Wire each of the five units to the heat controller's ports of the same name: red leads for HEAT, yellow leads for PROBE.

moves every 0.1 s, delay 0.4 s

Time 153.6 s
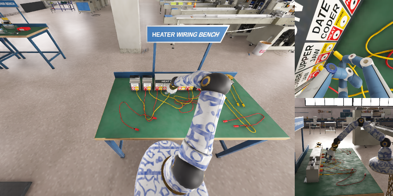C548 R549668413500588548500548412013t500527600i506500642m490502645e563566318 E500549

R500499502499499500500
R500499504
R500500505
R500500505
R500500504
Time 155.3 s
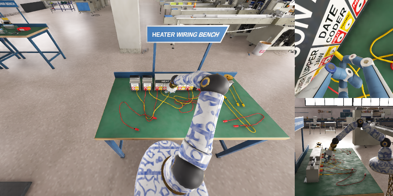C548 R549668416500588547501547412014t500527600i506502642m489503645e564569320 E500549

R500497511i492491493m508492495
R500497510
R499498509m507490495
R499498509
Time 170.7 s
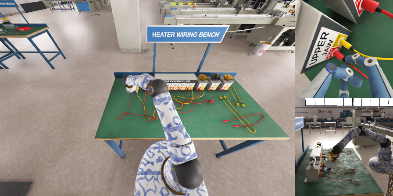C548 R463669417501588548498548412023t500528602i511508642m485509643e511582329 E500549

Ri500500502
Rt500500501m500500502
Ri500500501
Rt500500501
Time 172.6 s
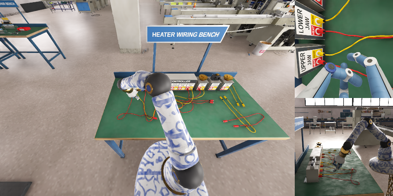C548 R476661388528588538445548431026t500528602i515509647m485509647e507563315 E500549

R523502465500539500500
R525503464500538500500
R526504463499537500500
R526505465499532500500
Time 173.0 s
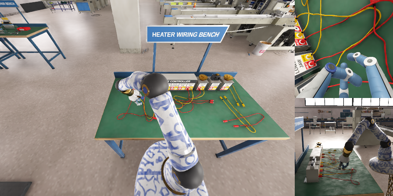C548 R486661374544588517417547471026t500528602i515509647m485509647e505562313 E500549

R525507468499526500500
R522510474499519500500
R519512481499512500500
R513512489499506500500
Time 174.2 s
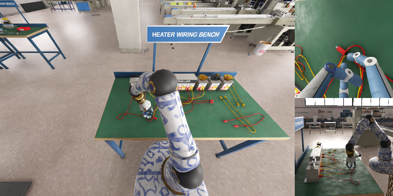C548 R505669349544588483417547531025t500528602i515509647m485509647e511557311 E500549

hold
Rm494503500
hold
hold
Ri501500500
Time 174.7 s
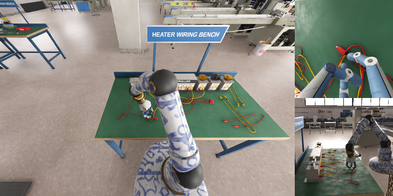C548 R505669349544588483417547531031t500528602i518511646m482511647e511557311 E500549

hold
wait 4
R503500499
R508500497500499500500
R515501495500498500500
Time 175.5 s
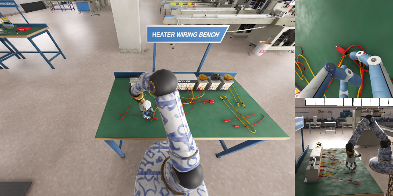C548 R505669349544588483417547531035t500528602i521512647m479512647e511557311 E500549

R519504494500496500500
R519509494500496500500
R516512495500496500500
R510514497
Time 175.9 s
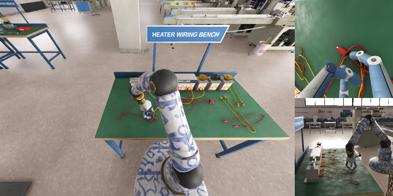C548 R507669348544588484417547530035t500528602i521512647m479512647e513556310 E500549

R504513499
R501510500
R500507500
hold
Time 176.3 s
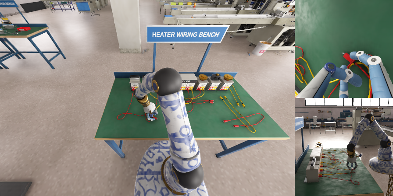C548 R514673346545588487415547525035t500528602i521512647m479512647e514556310 E500549

Ri500503501m500503501
Ri501505502m500505502
Ri501507503m500507503
Ri492500501m508501501
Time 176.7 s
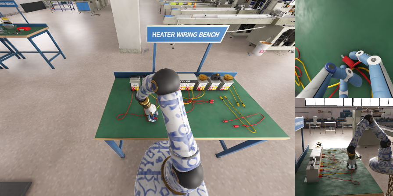C548 R514676346545588487415547526034t500528602i521510646m479510646e513557312 E500549

Ri490498498m511498498
Ri489498497
R501502500i496500499m504500499
Ri499503501m500503501
hold
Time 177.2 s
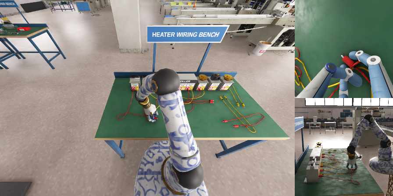C548 R514676346545588487415547526030t500528602i519510647m482510647e513557312 E500549

Rm500503502
Ri499503502m500502502
Ri500503502m499502502
Ri501503502m498502502
Ri502503502m497503502
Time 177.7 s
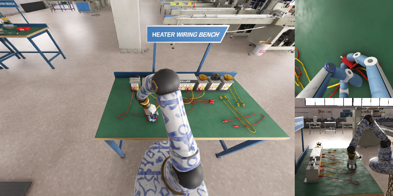C548 R515676346545588487415547525024t500528602i514509646m486509646e513557312 E500549

Ri504503502m496503502
Ri505503503m495503503
hold
R503499500
R506496500500499500500
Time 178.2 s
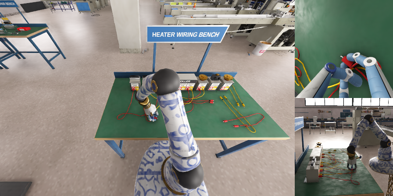C548 R514676346545588487415547525025t500528602i514508647m486508647e513557312 E500549

R511492499500497500500i501502501m498502501
R517490499500494500500i497500500m503500500
R524491498500492500500
R528494498500490499500
R519497499500493500500
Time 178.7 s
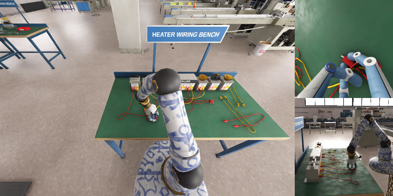C548 R516675346545588487415547525030t500528602i518511649m482510649e515556310 E500549

R507499500500497500500
R501500500
hold
Ri501499498m499499498
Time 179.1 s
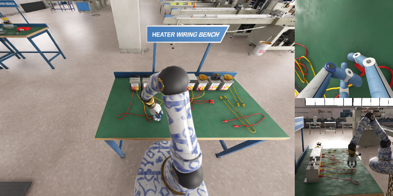C548 R526672346546588493413547514026t500528602i515510649m485510649e519551306 E500549

hold
Ri501499498
hold
hold
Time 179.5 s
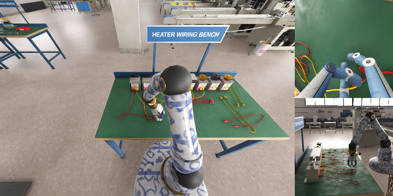C548 R526672346546588493413547513025t500528602i514510648m486510649e519551306 E500549

hold
hold
hold
hold
hold
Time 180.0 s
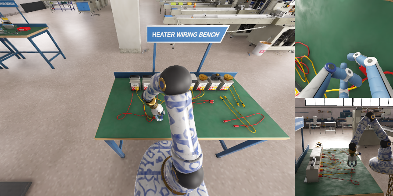C548 R526672346546588493413547513026t500528602i515509646m485509647e519551306 E500549

hold
R498495501
R495491501500501500500
R485491502500503500500
R474494504500505500500
R466496506500506500500
R465498506500507500500
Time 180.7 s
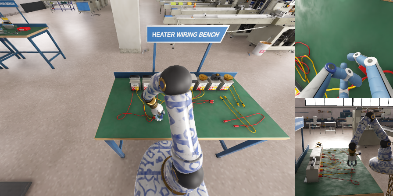C548 R526670346546588493413547514026t500528602i515509646m485509647e519551306 E500549

R468499506500506500500
R473500505500504501500
R480500503500502501500
R488500502500501500500
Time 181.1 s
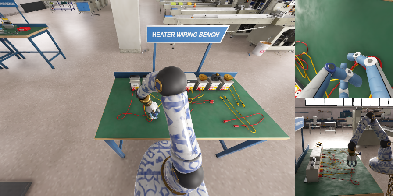C548 R513668348546588489414547521026t500528602i515509646m485509647e515554308 E500549

R494500501
hold
hold
hold
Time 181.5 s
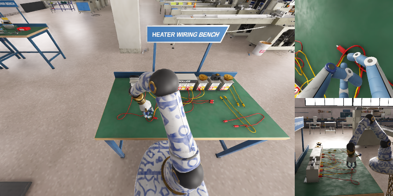C548 R504668349545588487415547524026t500528602i515509646m485509647e511557310 E500549

Ri503502500m497502499
hold
Rm497501500
hold
hold
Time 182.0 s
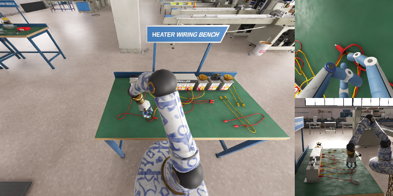C548 R504668349545588487415547525026t500528602i515509646m485509647e511557310 E500549

hold
hold
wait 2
R504502499
R509504497
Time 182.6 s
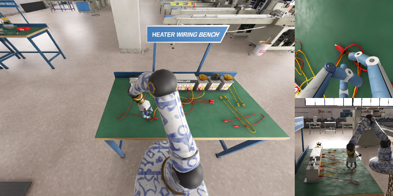C548 R504668349545588487415547525031t500528602i518511647m482510647e511557310 E500549

R516506496
R520509495500499500500
R519513495
R515514496500498500500
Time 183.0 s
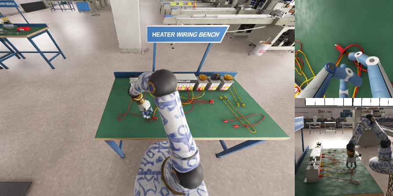C548 R505669349545588487415547524031t500528602i518511647m481510647e511557310 E500549

R509513498
R503509499
R496505501
R490502502m500501500
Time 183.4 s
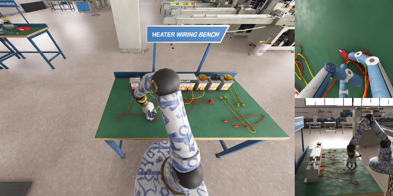C548 R512673347545588488415547524030t500528602i518511647m481510647e513556311 E500549

R486501504i501501501
R484501504i501503502
R485501504i501504502
R488501503i501506502
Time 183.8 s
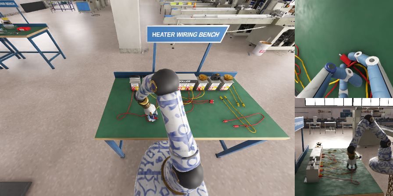C548 R513676347545588488415547523029t500528602i518509646m482508646e512558312 E500549

R497501500i501509502
R505501498i502511502
R509503498i503512502
R509505498i505511502
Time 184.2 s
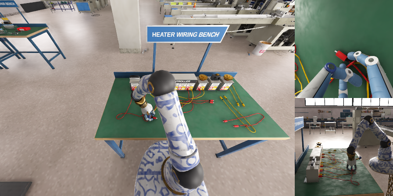C548 R507676349546588488415547523029t500528602i518508647m481508646e510560313 E500549

R506505499i508509503
Ri510506504m500502501
R502505500i511502504m499503502
Ri511498503m498504502
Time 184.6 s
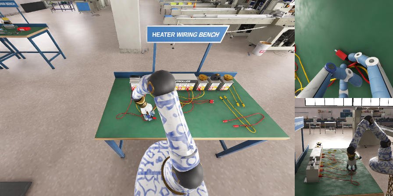C548 R508676348545588488415547523029t500528602i515512645m482510646e511559313 E500549

Ri511496503m497505503
R501502499i509496503m495507504
R499500499i503499503m494509504
R498500499i493505500m497503501
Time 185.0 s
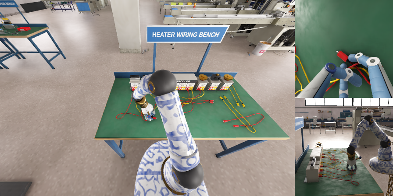C548 R509676348545589488414546523028t500528602i516511645m483509646e511559313 E500549

R497501500i488506499m496504501
R496503500i487505497m496505501
R497505500i489506497m496507501
Ri495508498m496509501
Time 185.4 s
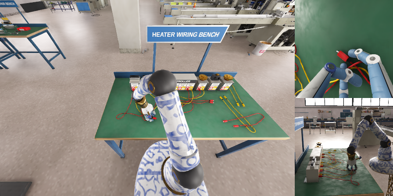C548 R509676348545588488415547523032t500528602i524506648m483509647e511559312 E500549

Ri502509501m497513502
hold
hold
Ri497492501m507498501
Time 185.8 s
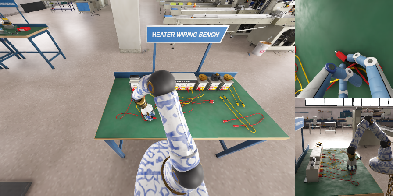C548 R508677348546588488415547523025t500528602i510510644m481507645e510559313 E500549

Ri491488493m510496498
hold
hold
Ri497499498m503501500
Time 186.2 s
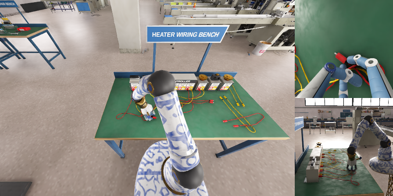C548 R508677348546588488415547523026t500528602i510512643m481509645e510559313 E500549

Ri496499498m504501500
Rt500500498i496498498m505500500
Rt500500497i495497497m505499500
hold
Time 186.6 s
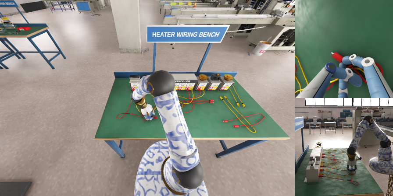C548 R508677348545588488415547523015t500528602i505502639m487504644e510560313 E500549

Ri494497496m505499499
Ri493497496m505499499
Rt500500501m506499499
R501500500m506498499
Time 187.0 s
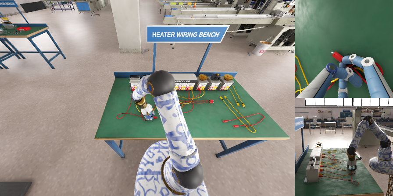C548 R508677348545588488415547523015t500528600i506501640m488503645e510560313 E500549

R505498500t500500502
R511496499t500500502i492499495m507498498
R519492499m508498497
R528490499
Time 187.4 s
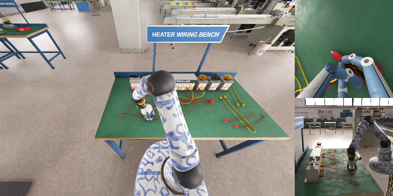C548 R508677348545588488415547523014t500528599i506499640m488501645e510560313 E500549

R538490499499498500500
R544490500499494500500
R546491502500487500500
R545492504500480500500
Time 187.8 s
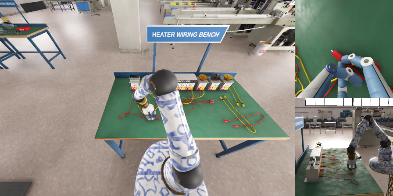C548 R514675347545588488415547523014t500528602i506499640m489500646e514556311 E500549

R540492513499474500500
R532492523499471500500
R522492531500469500500
R513492535500467500500
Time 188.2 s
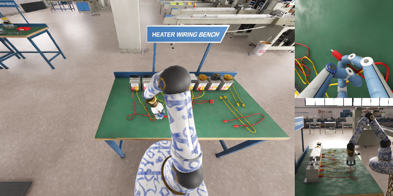C548 R532672348546589494412546511014t500528602i506499640m489499646e523550306 E500549

R506493538500466500500
R502494539500466500500
R499495539500466501500
R497495539500466501500
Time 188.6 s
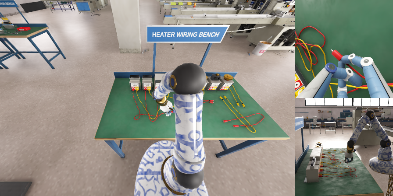C548 R544668359544589513415546474014t500528602i506499640m489499646e529547303 E500549

R496495540500466501500
R496497541500467500500
R496499542500469500500
R496500543500471501500
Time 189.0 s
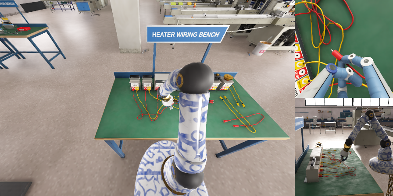C548 R544666375533589531437545437014t500528602i506499640m489499646e535548304 E500549

R497502541500476501500
R498505537500482501500
R498509530500487501500
R498510524500492501500
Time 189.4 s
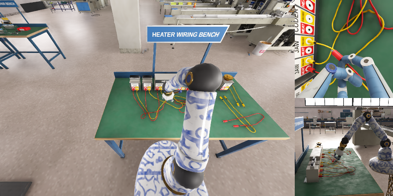C548 R542665392516590542472544415014t500528602i506499640m489499646e546553310 E500549

R499509516
R499506510501499500500
R499503505
R500501502
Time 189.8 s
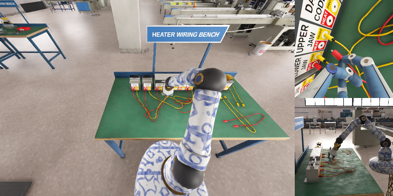C548 R542667406505590544493544410014t500528602i506499640m489499646e555562317 E500549

hold
hold
R499499502500499501500
R499499504500498501500
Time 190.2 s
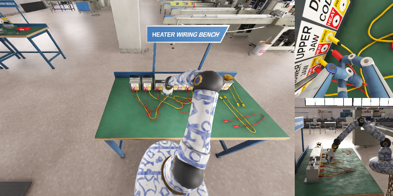C548 R541669410504590544494544411014t500528602i506499640m489499646e556565319 E500549

R499499506500495500500
R498499507501493500500
R499499508501494500500
R500499507501496500500
